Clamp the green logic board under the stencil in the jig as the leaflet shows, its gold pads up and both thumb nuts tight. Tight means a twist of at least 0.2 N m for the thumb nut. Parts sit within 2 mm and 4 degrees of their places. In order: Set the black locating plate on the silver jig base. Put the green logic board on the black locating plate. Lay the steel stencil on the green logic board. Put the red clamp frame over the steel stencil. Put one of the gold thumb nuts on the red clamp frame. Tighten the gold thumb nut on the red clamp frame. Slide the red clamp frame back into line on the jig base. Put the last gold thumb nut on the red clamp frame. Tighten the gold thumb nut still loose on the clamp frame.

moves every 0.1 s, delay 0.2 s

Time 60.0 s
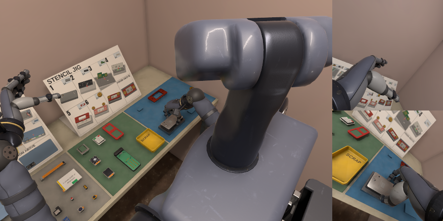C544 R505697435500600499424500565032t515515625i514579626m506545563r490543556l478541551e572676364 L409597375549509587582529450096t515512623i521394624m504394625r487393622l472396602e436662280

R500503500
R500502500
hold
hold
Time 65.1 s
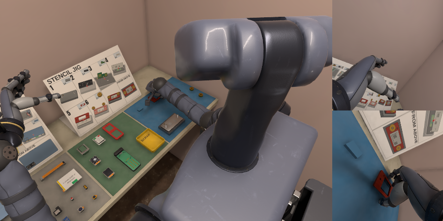C544 R485703489533586539425500566043t515507625i514587626m506544574r490540566l478539559e543662398 L409597375549509587582529450096t515512623i521394624m504394625r487393622l472396602e436662280

Rt501503499i501498499m500500499r500500499l501500499
Rt500508499i501493499m500500497r500500497l501500497
Rt500512499i501488499
Rm500500497r500500497l501500497
Rt501512499i501488499m500500497r500500497l501501497
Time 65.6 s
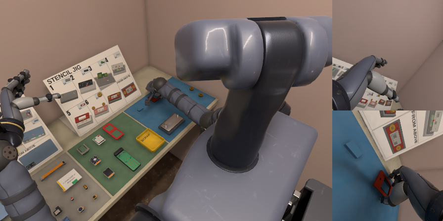C544 R485703489533586539425500566033t515515624i515580625m506544573r490540565l479539558e543662398 L409597375549509587582529450096t515512623i521394624m504394625r487393622l472396602e436662280

Rm500500497r500500497
Rm500500497r500500497l500500498
R500499500m500500497r500500497l500500498
R500496500
R500492500m500500497r500501498l500501498
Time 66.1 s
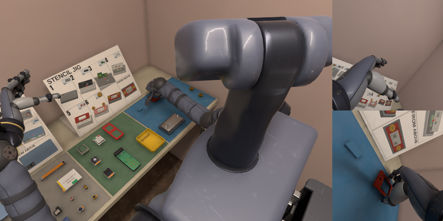C544 R485703489533586539425500566031t515515625i515579625m506544568r490540560l479540554e543662398 L409597375549509587582529450096t515512623i521394624m504394625r487393622l472396602e436662280

R500485500
R501478497
R506475485m500501498r499501499l500501499
R511477470
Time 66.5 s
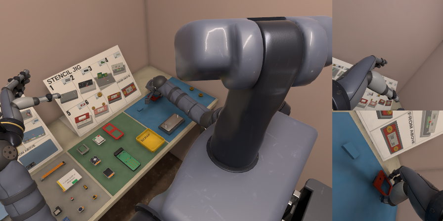C544 R485700489533586539425500566031t516515625i515579625m506544564r490541558l479540552e543662398 L409597375549509587582529450096t515512623i521394624m504394625r487393622l472396602e436662280

R514486460
R516496455r500501499l500501500
R516500453
R516501453
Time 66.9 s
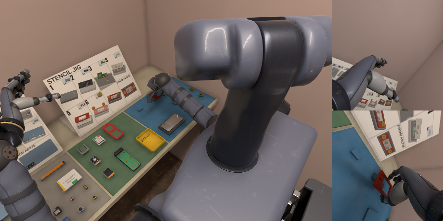C544 R489690478533586539425499566032t516515625i515579625m506545562r490542557l478541551e550666393 L409597375549509586582529450096t515512623i521394624m504394625r487393622l472396602e436662280

R516501453
R516501453
R516502453
R516503455
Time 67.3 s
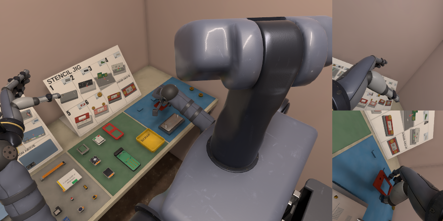C544 R496690457533586539425499566032t516515625i515579625m506545562r490542556l478542551e561673380 L409597375549509586582529450096t515512623i521394624m504394625r487393622l472396602e436662280

R512505464
R508507476
R504506487
R502504494
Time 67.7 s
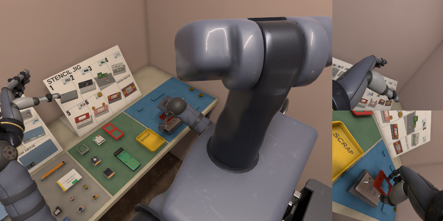C544 R503691438533586539425499566032t516515625i515579625m506545562r490542556l478542551e571675367 L409597375549509586582529450096t515512623i521394624m504394625r487393622l472396602e436662280

R501502497
hold
hold
hold
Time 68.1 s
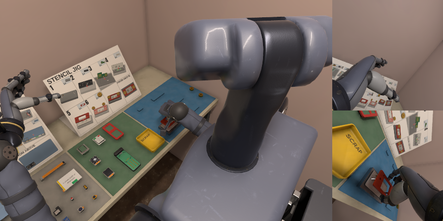C544 R504693435533586539425500566032t516515625i515579625m506545562r490542556l478542551e573676364 L409597375549509587582529450096t515512623i521394624m504394625r487393622l472396602e436662280

hold
R500501500
R500503500
R500504500
R500503500
R500502499
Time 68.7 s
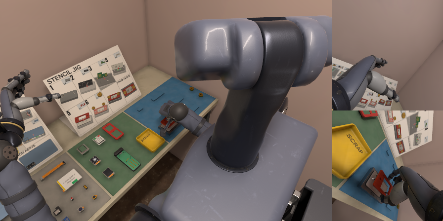C544 R504694435534586539425500566032t516515625i515579625m506545562r490542556l478542551e573676363 L409597375549509587582529450096t515512623i521394624m504394625r487393622l472396602e436662280

R500502499
hold
R501501500
hold
